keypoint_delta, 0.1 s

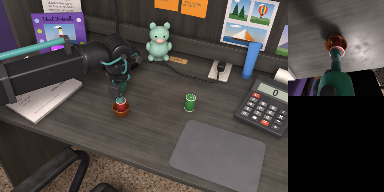R -72 683 695, 0 100 0, 93 0 -38, 0. Camera 738, 0 69 72, 100 0 0

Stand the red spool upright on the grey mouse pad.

R501474499
